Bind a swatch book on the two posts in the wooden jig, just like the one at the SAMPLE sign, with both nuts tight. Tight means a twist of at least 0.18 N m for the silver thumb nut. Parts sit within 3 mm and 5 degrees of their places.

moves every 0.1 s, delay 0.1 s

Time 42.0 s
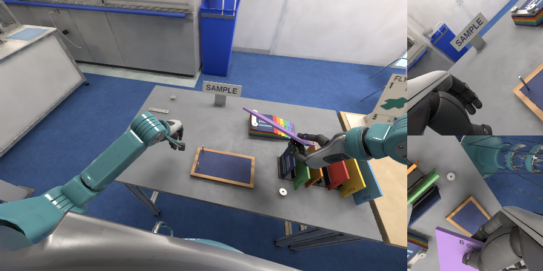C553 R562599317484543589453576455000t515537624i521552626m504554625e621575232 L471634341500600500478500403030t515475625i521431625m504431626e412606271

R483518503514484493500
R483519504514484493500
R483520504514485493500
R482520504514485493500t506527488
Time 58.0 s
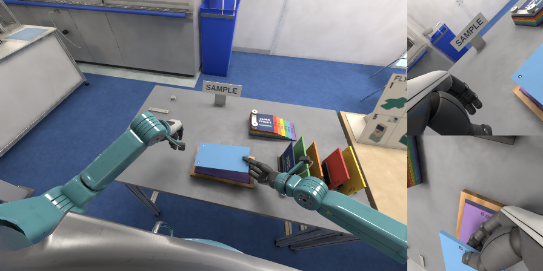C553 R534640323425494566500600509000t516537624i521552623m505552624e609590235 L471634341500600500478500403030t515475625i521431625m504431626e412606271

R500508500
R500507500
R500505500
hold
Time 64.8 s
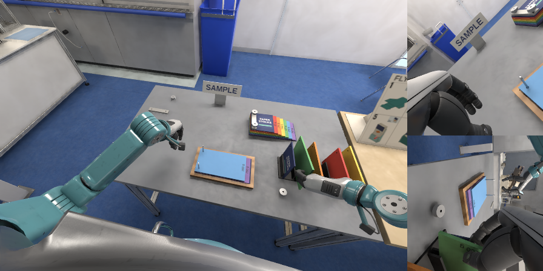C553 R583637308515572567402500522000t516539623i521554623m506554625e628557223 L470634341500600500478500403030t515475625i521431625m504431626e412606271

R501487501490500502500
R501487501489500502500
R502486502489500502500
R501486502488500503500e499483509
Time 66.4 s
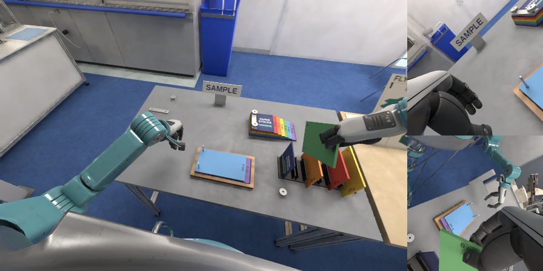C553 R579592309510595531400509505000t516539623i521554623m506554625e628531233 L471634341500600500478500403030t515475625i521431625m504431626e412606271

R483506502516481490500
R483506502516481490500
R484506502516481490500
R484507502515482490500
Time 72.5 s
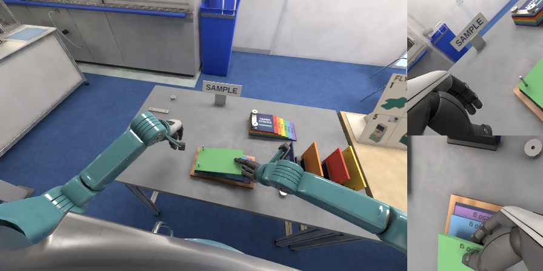C553 R529645324438538568534592481004t515536624i521556624m504555625e602590249 L471634341500600500478500403030t515475625i521431625m504431626e412606271

R519504497493501493500
R522503494497502499500t500498500i500502500m500502500e513491494
R521500487498506505500t500495500i500506500m500509499
R516497480497511511500i500506501m500510499
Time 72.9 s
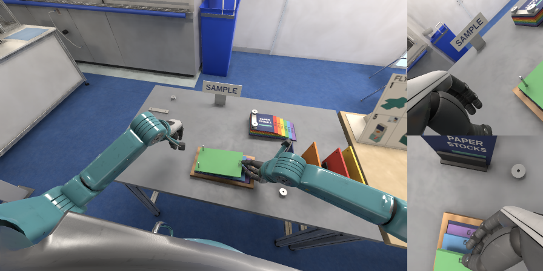C553 R537647322443549566541587471008t515535624i521558624m504557626e603587252 L471634341500600500478500403030t515475625i521431625m504431626e412606271

R512495471495517516500t500496501m500507500
R512492467494521520500m500502501
R519493469494522521500i500501501
R529496476494523521500m500499500
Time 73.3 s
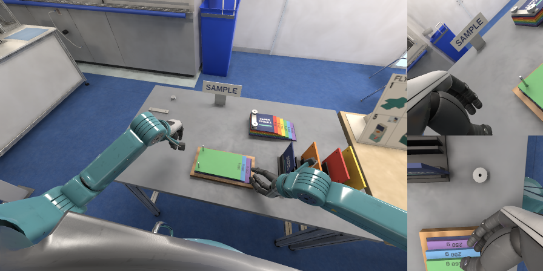C553 R543644310451541577509590458019t515530624i521563625m504565625e612585239 L471634341500600500478500403030t515475625i521431625m504431626e412606271

R538499482494523522500
R543500486494522522500
R546500487494522522500
R546500488494522522500
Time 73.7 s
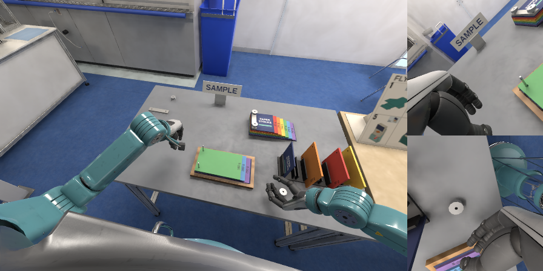C553 R560644303466535587466582454019t515530625i521564625m504565625e621577223 L470634341500600500478500403030t515475625i521431625m504431626e412606271

R541500490494520519500
R536500492495518516500
R533500492495517515500e503490481
R535500492495517516500e499497476
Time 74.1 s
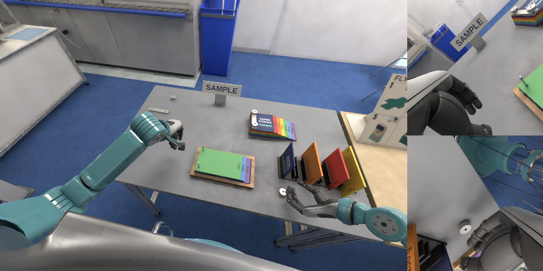C553 R578644299483536592434565463019t515530625i521564625m504565625e626566215 L471634341500600500478500403030t515475625i521431625m504431626e412606271

R537500490495518518500
R540499490495521520500
R543499490494522521500
R546498490494523522500
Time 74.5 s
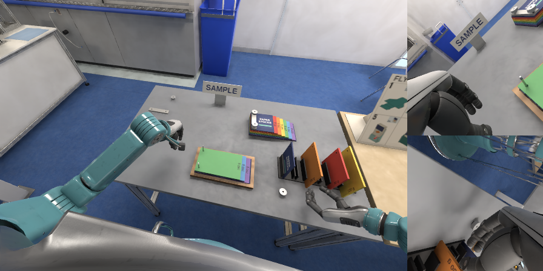C553 R595644295499541591411541480019t515530625i521564625m504565625e625565205 L471634341500600500478500403030t515475625i521431625m504431626e412606271

R547498490494524522500
R544499491495522520500
R539499492495520518500
R530499494496515514500
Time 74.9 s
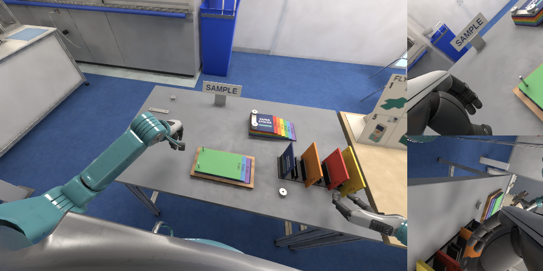C553 R615644290514551585401512509019t515530625i521564625m504565625e624564199 L471634341500600500478500403030t515475625i521431625m504431626e412606271

R520500496497510510500
R511500498499506505500
hold
hold
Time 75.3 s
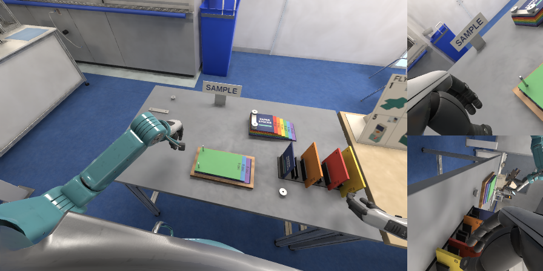C553 R623644289518556581402500522019t515530625i521564625m504565625e624564198 L471634341500600500478500403030t515475625i521431625m504431626e412606271

R499500500500500500500
Rt500502500i500498500m500499500
R501501504t500504499
R502502511t500501500i500499500
R504503517m500498500
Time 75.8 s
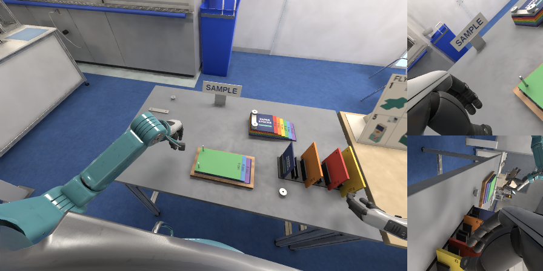C553 R623644289518556581403500522017t515531624i521563626m504564625e624565198 L471634341500600500478500403030t515475625i521431625m504431626e412606271

R505504521
R505504520m500499500
R504503516t500501500i500498500m500499500
R502502509t500505500i500494500m500495500
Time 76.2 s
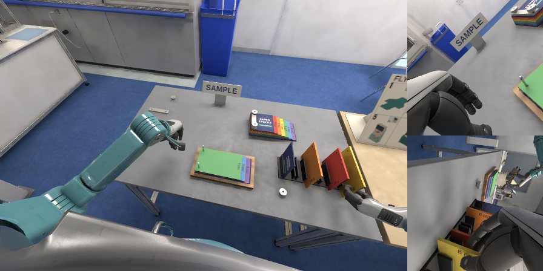C553 R624645297518556581402500522016t515531624i521563626m504562625e623570204 L471634341500600500478500403030t515475625i521431625m504431626e412606271

hold
Rt500505500i500494500m500495500
Rt500505500i500494500m500495500
Rt500505500i500494500m500495500
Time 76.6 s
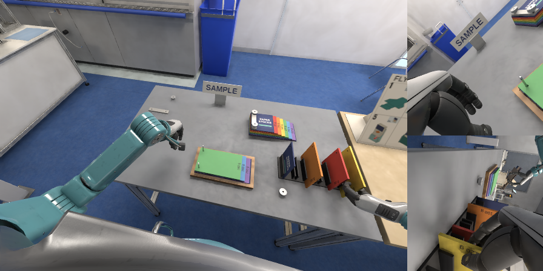C553 R625646299518556581403500522006t515536625i521557626m504558625e623572205 L471634341500600500478500403030t515475625i521431625m504431626e412606271

Rt500500499i500498500m500495500
Rt500508498i500494498m500498499
Rt502518493i499488495m500496497
Rt503528488i498483492m500494496
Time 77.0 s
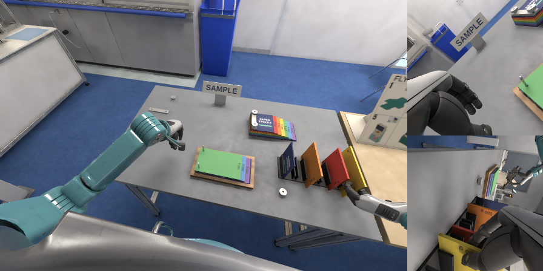C553 R625646299518556581403500522003t515536625i521554626m504554626e623572205 L471634341500600500478500403030t515475625i521431625m504431626e412606271

Rt503528487i498482491m500492495
R500495501496500500500i500481491m501491496
R500488502492500502500
R500478503485499504500
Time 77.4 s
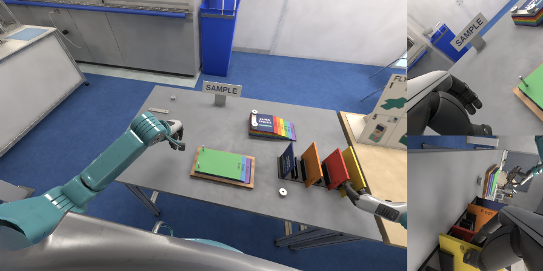C553 R625645299518557580402500522000t515539624i520554626m504554625e623570206 L471634341500600500478500403030t515475625i521431625m504431626e412606271

R500470503478499505500
R501465503473500506500
R501466503471501507500
R502460502474501506500
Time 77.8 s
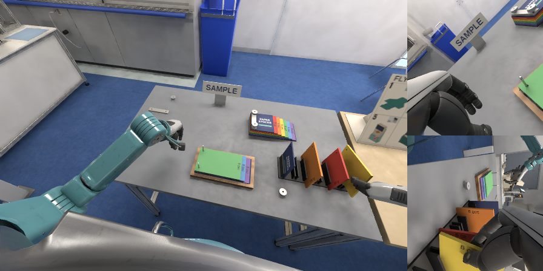C553 R625635300513579560402500521000t515539624i518553625m505554625e628557211 L471634341500600500478500403030t515475625i521431625m504431626e412606271

R502450502481501504500
R501442501490500502500
R499439501
R492444502502496498500
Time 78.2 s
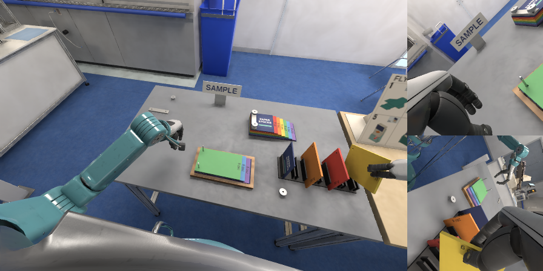C553 R625615300508593536402500522000t515539624i518554625m505554625e630551214 L471634341500600500478500403030t515475625i521431625m504431626e412606271

R483453503507491494500
R473473505512486490500
R466493506515481487500
R463505507516478486500
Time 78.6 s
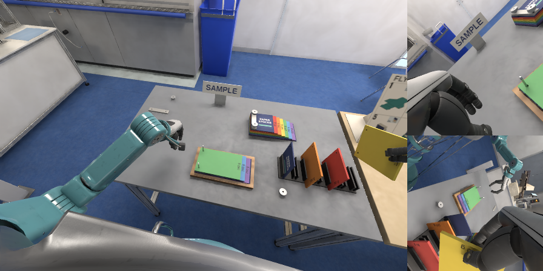C553 R619596301512589545401508511000t515539624i518554626m505554625e630544211 L471634341500600500478500403030t515475625i521431625m504431626e412606271

R463507507517478486500t503526488i502480490
R462508507517478486500
R462507507517478486500
R462507507517478486500i500481492m500491495
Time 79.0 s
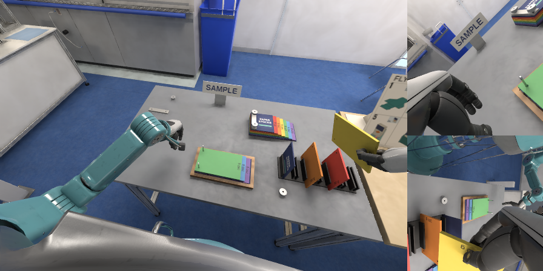C553 R603598305511572568406529484000t515539624i519554625m505554625e630544210 L471634341500600500478500403030t515475625i521431625m504431626e412606271

R463509508517479486500
R462510508517479485500
R462511508517479485500
R461513509517478486500
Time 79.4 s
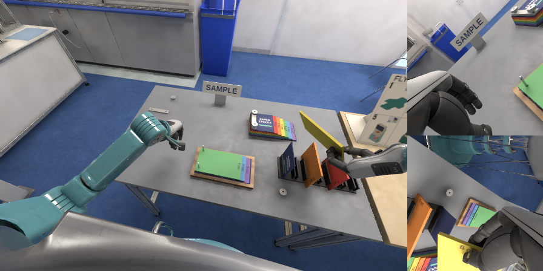C553 R587601309500552586423555467000t515539624i521553626m505555626e630549213 L471634341500600500478500403030t515475625i521431625m504431626e412606271

R460515509517478486500
R460516510517479485500
R459517511517479485500
R459518511517479485500
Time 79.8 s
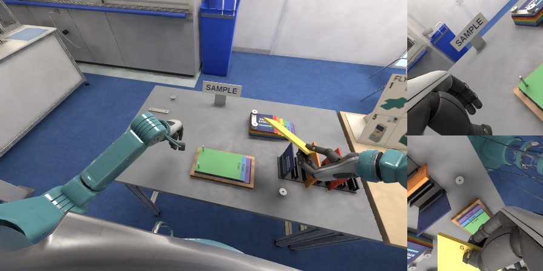C553 R569606314480531593449578463000t515539624i521553626m505555626e628561221 L471634341500600500478500403030t515475625i521431625m504431626e412606271

R458520512517479485500
R458521512516479485500
R457521512516479485500e481527524
R457521512517479486500
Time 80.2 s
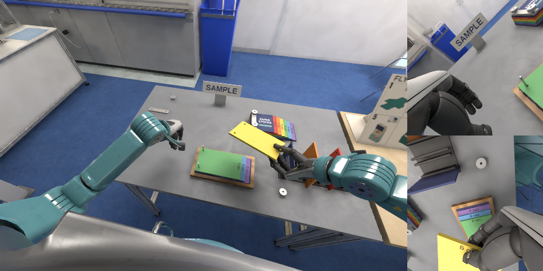C553 R550614319456516588479594473000t515539624i521553626m505555626e621575230 L471634341500600500478500403030t515475625i521431625m504431626e412606271

R458520513516479486500
R463522511513483488500
R470523509510488491500
R479523505505493495500
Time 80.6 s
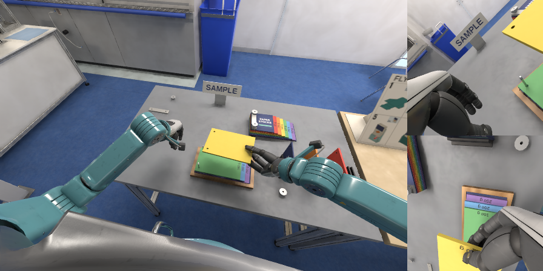C553 R532623324434508575504600493000t515539624i521553626m505555625e611585240 L471634341500600500478500403030t515475625i521431625m504431626e412606271

R487521503
R493514501500500500500
hold
hold
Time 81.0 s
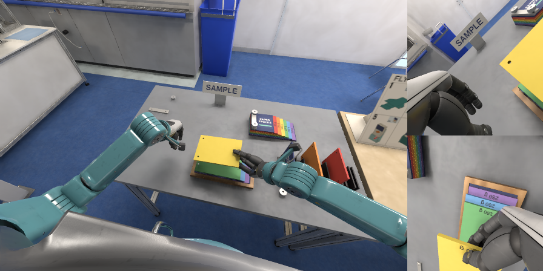C553 R525631325430508571509600498000t515539624i521553626m505555625e606590242 L471634341500600500478500403030t515475625i521431625m504431626e412606271

hold
hold
R501504500498500500500
R501509500496499499500t502526489i498482492m500489494
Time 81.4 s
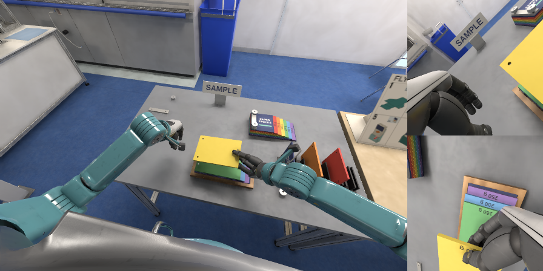C553 R525631325430508571509600498000t515539624i521553626m505555625e605591242 L471634341500600500478500403030t515475625i521431625m504431626e412606271

R501511500495498499500
R501509500495498499500
R501506500
R500502500t504528488i497485493m501491495e501497504
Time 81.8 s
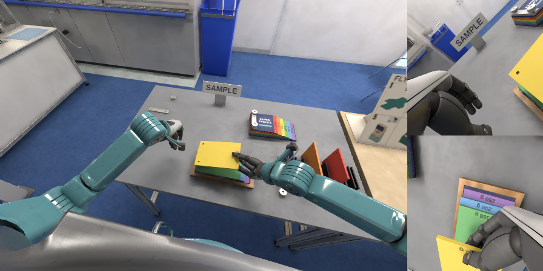C553 R525635325429513569511599492000t514538625i523552626m504554625e605590245 L471634341500600500478500403030t515475625i521431625m504431626e412606271

hold
hold
hold
R500497500499500501500
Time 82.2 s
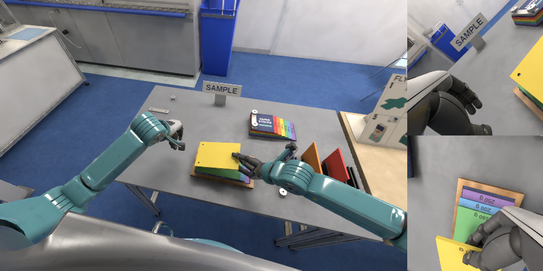C553 R525636325429514569511599491000t514538625i524552626m505555625e606589245 L471634341500600500478500403030t515475625i521431625m504431626e412606271

R500496500499501502500
R500498500499501503500
R500501500499501504500t505527488m500489495
R500501500
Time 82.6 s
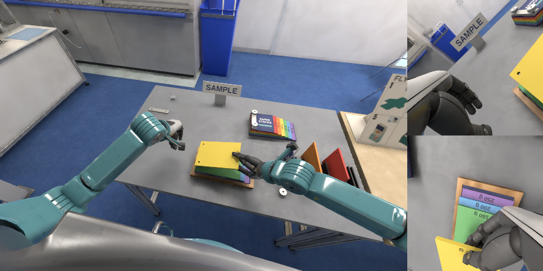C553 R525635325429513569508599490000t514538625i524552626m505555625e606588245 L471634341500600500478500403030t515475625i521431625m504431626e412606271

R500500500500501501500
hold
hold
R500502500499499502500t506528487m500489494
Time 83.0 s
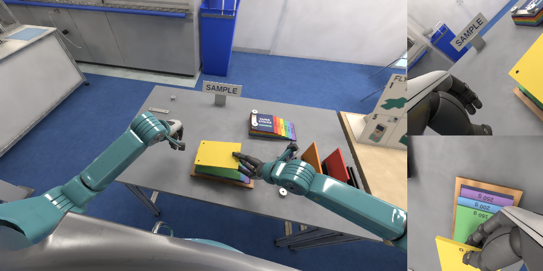C553 R525635325429512570506599489000t515538625i524552626m505555625e606589245 L471634341500600500478500403030t515475625i521431625m504431626e412606271

R500505500499498504500
R500506500
R500504500
R500505500
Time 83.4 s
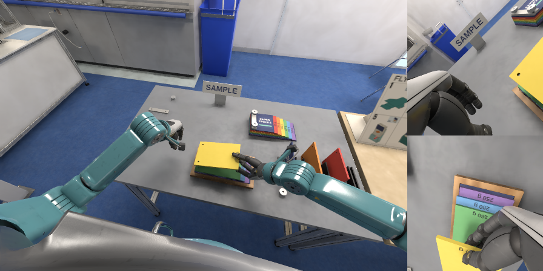C553 R525637325428510569503599488000t515538625i524552626m504555625e606588245 L471634341500600500478500403030t515475625i521431625m504431626e412606271

R500506500
R500507499i496484492m501490495
R500508499
R500508500
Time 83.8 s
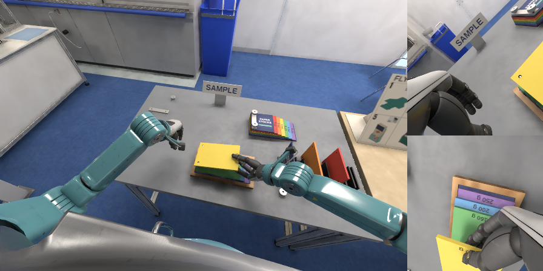C553 R525639325428510569503599488000t515538624i522552626m504555625e606589245 L471634341500600500478500403030t515475625i521431625m504431626e412606271

R500508500t506527488i502481491
hold
hold
R499500500t502526488i502480491m501493496
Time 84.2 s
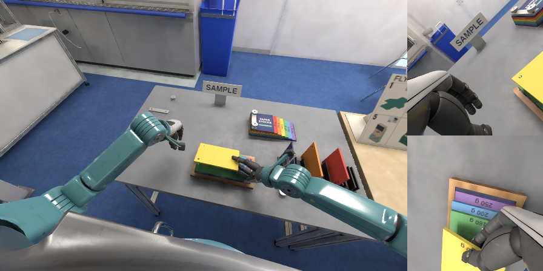C553 R525642325428510569503599488000t517539624i517554626m504552624e605590245 L471634341500600500478500403030t515475625i521431625m504431626e412606271

hold
R500500500
R502497500
R503494500
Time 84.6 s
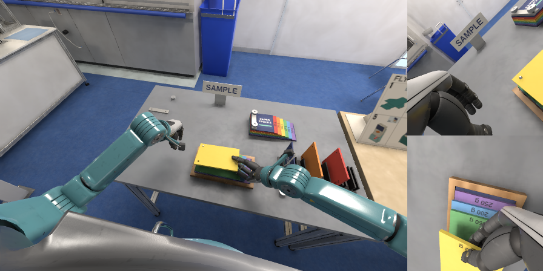C553 R525642325428510569503599488000t518539624i522554626m505553625e604590245 L471634341500600500478500403030t515475625i521431625m504431626e412606271

R503491500
R503488499
R503487499
R503488499t500526488i497482491
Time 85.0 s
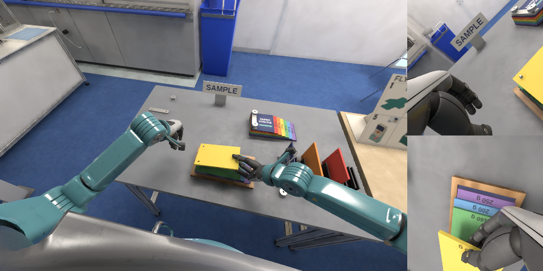C553 R525639325428510568503599488000t518539624i522554626m505554625e606589245 L471634341500600500478500403030t515475625i521431625m504431626e412606271

R503492500
hold
Rt503528488i494487494m500490495
hold
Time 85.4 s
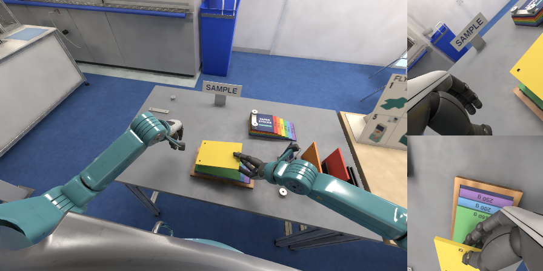C553 R526635325428510569503599488000t515537624i527550624m505555625e607588245 L471634341500600500478500403030t515475625i521431625m504431626e412606271

hold
R499498500500499501500
R498496500499499502500t505528487i495485493m500489494
R498498500498498504500
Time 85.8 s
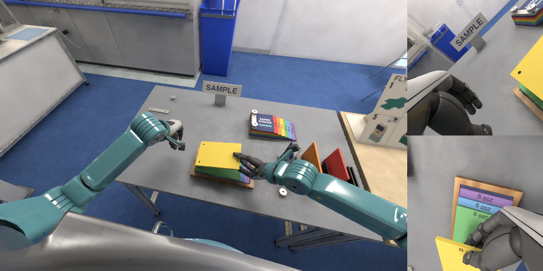C553 R526635325427510568502599488000t514538624i524552625m505555625e607588245 L471634341500600500478500403030t515475625i521431625m504431626e412606271

R498502500498497504500
R499503500498498503500t507527487i502482492m500491495
hold
hold
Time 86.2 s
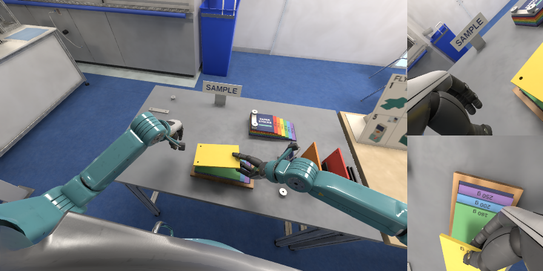C553 R525635325425508566498599485000t514538624i517553625m505554624e608586247 L471634341500600500478500403030t515475625i521431625m504431626e412606271

hold
R500500500503501498500
R500501500505503497500
R500501500506504497500
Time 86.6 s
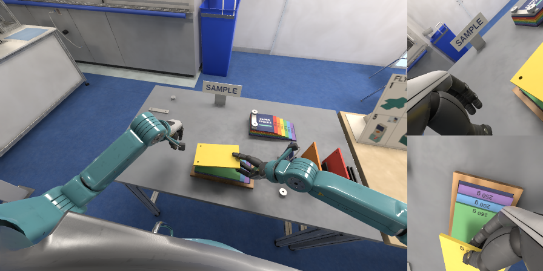C553 R525635325425508566499599486000t515538624i518553625m504554624e607586246 L471634341500600500478500403030t515475625i521431625m504431626e412606271

R500501500507504496500e496510491
R500501500507504496500t505527488m500492497
R500501500507504496500
R500501501507503497500
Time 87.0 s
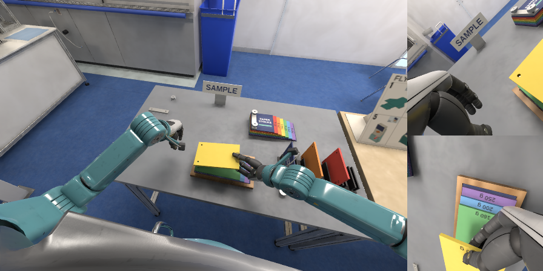C553 R525636325430506571504600496000t515538624i518553625m504554624e605591242 L471634341500600500478500403030t515475625i521431625m504431626e412606271

R500502500506503497500
R500501500
hold
hold
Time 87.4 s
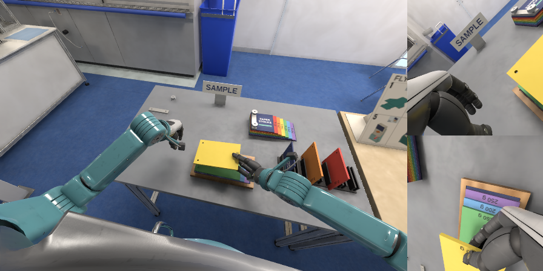C553 R525636325433503574508600503000t514538624i518553625m503553625e603595238 L471634341500600500478500403030t515475625i521431625m504431626e412606271

hold
R501502500500499499500
R501505500500498498500
R501505500
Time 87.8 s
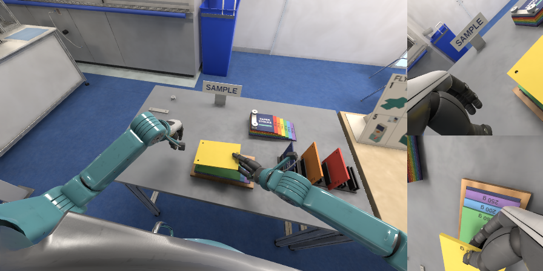C553 R526637325432504573509600503000t514538624i518553625m503553625e603595239 L471634341500600500478500403030t515475625i521431625m504431626e412606271

R500505500
R499505500
R500506500
R500507500
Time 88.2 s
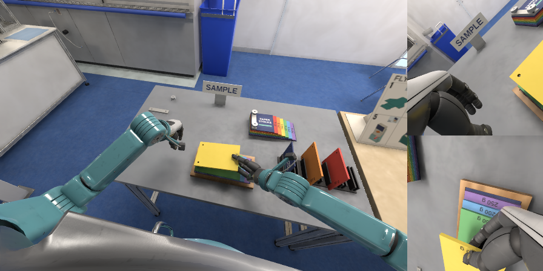C553 R525639325431504573510599503000t514538624i518553625m503553625e602595239 L471634341500600500478500403030t515475625i521431625m504431626e412606271

R500507500
R500505500t504528488
hold
hold
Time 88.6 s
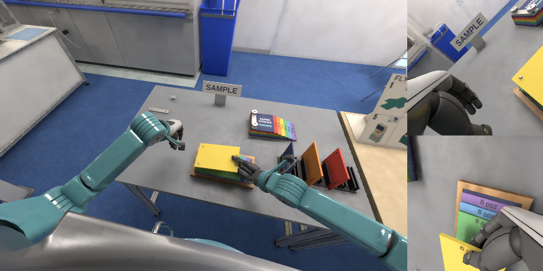C553 R526641325432504573510599503000t514538624i518553625m503553625e602596239 L471634341500600500478500403030t515475625i521431625m504431626e412606271

hold
R499501500493501493500t502514495i501490496m501496498
R499502501485502486500t500500499i500499500m500499500
R499503502481503482500t500499500i500501500m500501500
